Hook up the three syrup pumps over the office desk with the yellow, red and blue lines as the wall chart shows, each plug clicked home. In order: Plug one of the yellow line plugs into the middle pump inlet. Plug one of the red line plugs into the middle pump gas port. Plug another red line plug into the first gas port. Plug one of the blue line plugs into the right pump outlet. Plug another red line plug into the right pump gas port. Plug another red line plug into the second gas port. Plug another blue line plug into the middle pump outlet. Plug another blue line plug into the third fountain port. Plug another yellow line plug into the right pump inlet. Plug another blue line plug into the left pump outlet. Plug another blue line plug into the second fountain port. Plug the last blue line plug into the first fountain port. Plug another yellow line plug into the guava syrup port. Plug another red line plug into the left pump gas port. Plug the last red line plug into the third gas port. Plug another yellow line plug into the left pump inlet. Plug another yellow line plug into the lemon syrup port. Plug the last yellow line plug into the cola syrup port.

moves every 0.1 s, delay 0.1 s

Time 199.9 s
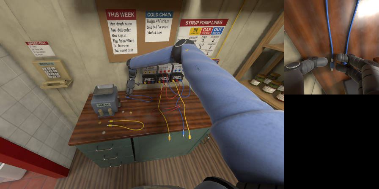C541 R466669448485599497476493403021t500477659i515521660m485521660e552538379

hold
R498501499
R497502498500499500500
R495502498
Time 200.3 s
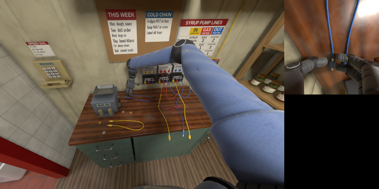C541 R466670449485599497476493403021t500477659i515521660m485521660e552538379

R495502499500499499500
R495502498500499499500
R495502498500499500500
R496503499501499500500
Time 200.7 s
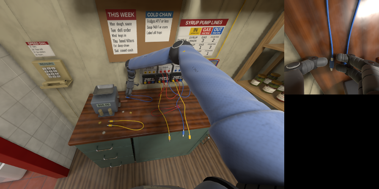C541 R464671448485599496478493403021t500477659i515521660m485521660e549539379

R496503500
R497502501
R498502501500500500500
R499502502
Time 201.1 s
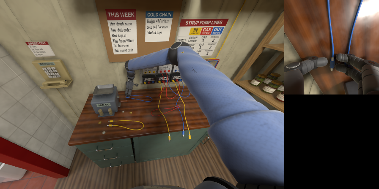C541 R463673449485599497478493403021t500477659i515521660m485521660e547540379

R500501503
R500501503500503500500
R500501502500505500500
R500501501500504500500
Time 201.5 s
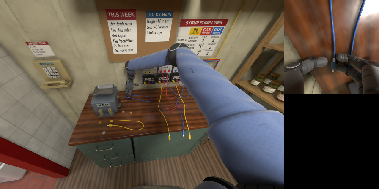C541 R463674451485599497476493403021t500477659i515521660m485521660e546542379

R499501499
R499502498
R499502498
R499498499
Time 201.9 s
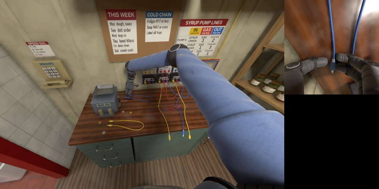C541 R463675451485599497473493404021t500478658i515521659m485521660e546543380

hold
hold
hold
hold
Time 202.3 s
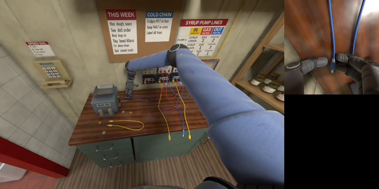C541 R463675451485599497473493404021t500477658i515521660m485521660e546543379

hold
Rt500505500i500496500m500495500
hold
Rt500505500i500495500m500495500
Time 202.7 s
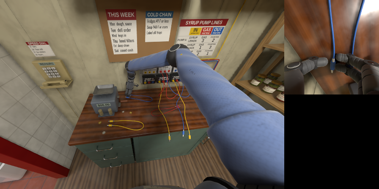C541 R463675451485599497473493404017t500480658i515520660m485519660e546543379

Rt500503500i500495500m500495500
Rt500503500i500495500m500495500
Rt500503500i500495500m500495500
Rt500498500i500495500m500501500
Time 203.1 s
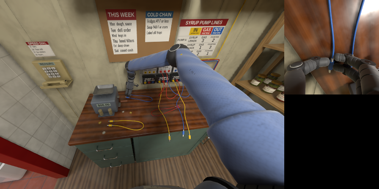C541 R463675451485599497473493404007t500484659i515514660m485514660e546543379

Ri500495500
Ri500495500
Ri500495500
Rt500505498i500497498m500496498
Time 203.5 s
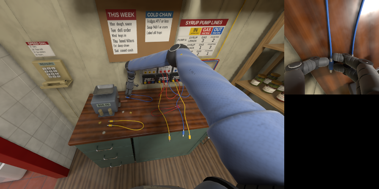C541 R463675451485599497473493404008t500481659i515509660m485515660e546543379

Rt500513493i500493495m500490495
Rt500518490i500489492m500486493
Rt500514492i500490494m500488494
R500496497t500513493
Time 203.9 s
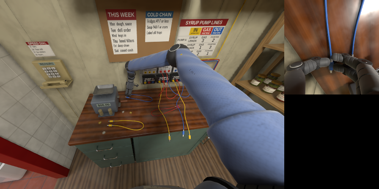C541 R463675451485599497473493404004t500485658i515508659m485515660e546543379

R503485493
R507471488
R512457483500504500500t500514492i500489494m500487493
R515448478500508500500
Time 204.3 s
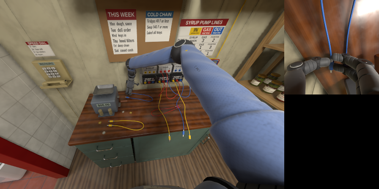C541 R466664447485599498471494405004t500485658i515508660m485515660e555535379

R519444475500510500500t500515491i500488493m500485493e537466493
R521444473499510500500t500517489i500486492m500483491e537467491
R524445471498510500500t500518488i500485491e539470489
R527448470498511500500m500482490e541473487
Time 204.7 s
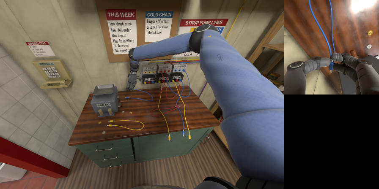C541 R473643438484599501459494409003t500485658i515508660m485515661e569523376

R530450469499511500500t500519488e542475485
R533452467499510500500e544475482
R537455465499511500500
R538458464501511500500
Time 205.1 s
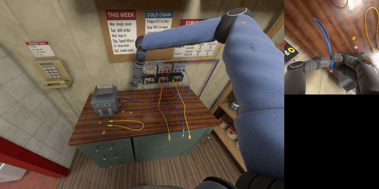C541 R487622424484599504445494417003t500485659i515508660m485515661e590510368

R539460463506511501500
R539460463511511502500e559482465
R540460462513511503500
R539460462514510503500
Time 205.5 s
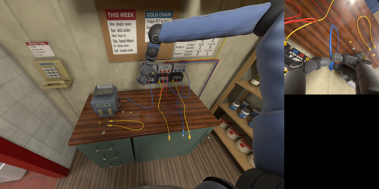C541 R504605410483596520431502427003t500485659i515507660m485514661e614502355

R539461462514510504500
R538461463513510504500e553494455
R539461464509510504500e549495454
R539461465504510504500e545498454
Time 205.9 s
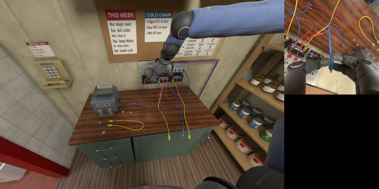C541 R521588395481589542421511440003t500485659i515507660m485514661e638497337

R542462467499511504500e543502454
R539471476497511503500e535502460
R520500504499510503500e514499482
R499529531501510502500e491501512
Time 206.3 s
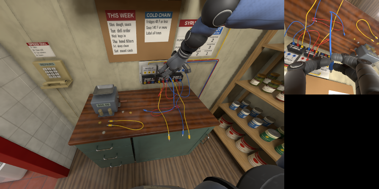C540 R538575385482587546412506453003t500485659i515507660m485514661e655496318

R484542545497512499500e467499539
R477543547491513496500e451496552
R476543545487513494500e441497555
R479543543485513493500e437503554
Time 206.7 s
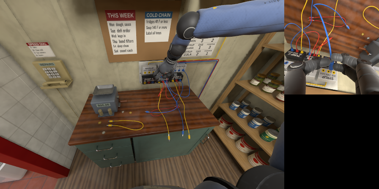C541 R531596405494592538405506471003t500485659i515507660m485514661e635494337

R482544543485512492500e434509552
R485545543486511492500e432515549
R489547543490509491500e438521543
R493547542495506491500e445526537
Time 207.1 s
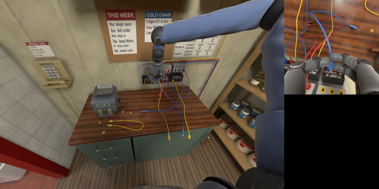C541 R526616423510598518402513484003t500485659i515507660m485514661e608498357

R498549541499503492500e454528530
R503548539501501492500e460528525
R505543536502500493500e467529521
R503535532503499495500e472526517
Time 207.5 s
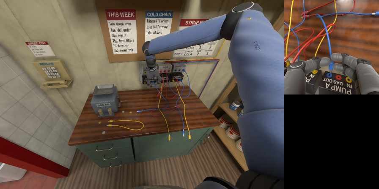C541 R527634438520597515403522487003t500485659i515507660m485514661e593507366

R501523525
R500511518502500499500
R499502509
Rt500518488i500486492m500483491
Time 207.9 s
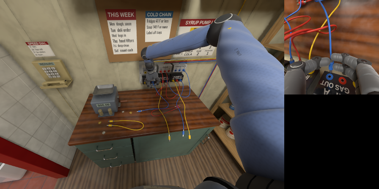C541 R528643449524596517404526487003t500485659i515507660m485514661e584515371

Rt500515491i500489494m500486493
Rt500514491
hold
hold
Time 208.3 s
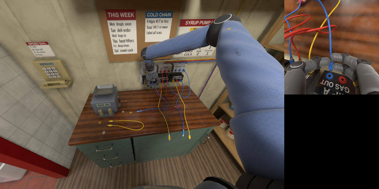C541 R528643449523596518404526487003t500485659i515507660m485514661e584515371

R499499499
R499499501
R499498503501501500500
R499498503
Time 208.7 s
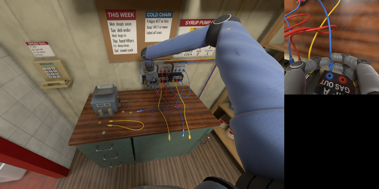C541 R528643450524596518404526488003t500485659i515507660m485514661e584515371

R500498503501502500500
R500498504502502500500
R499498504
R498498504
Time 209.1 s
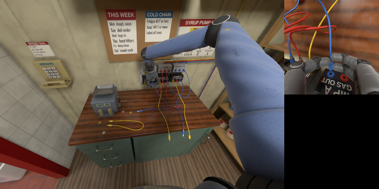C541 R528643452524595519404526490003t500485659i515507660m485514661e583515372

R498498504
R498498503
R499498503
R499498504
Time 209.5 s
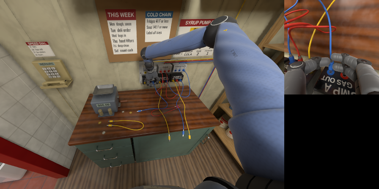C541 R528643454524595519404526490003t500485659i515507660m485514661e582516372

R499499505t500515490i500488493m500486492
R498499505t500517489i500487492m500484491
R498499505t500519487i500486491m500483490
R498499506t500520487i500485491m500482490
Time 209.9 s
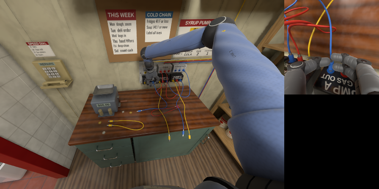C541 R527643456524595519404526490002t500485659i515507660m485514661e581517373

R498499507
R498499508
R499499507
R499499504
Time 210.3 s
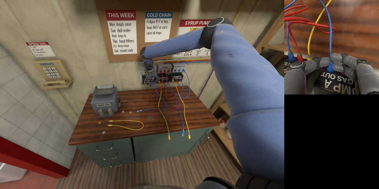C541 R527643458524595519404526490002t500485659i515507660m485514661e580517374

R499499503
hold
hold
R499499499
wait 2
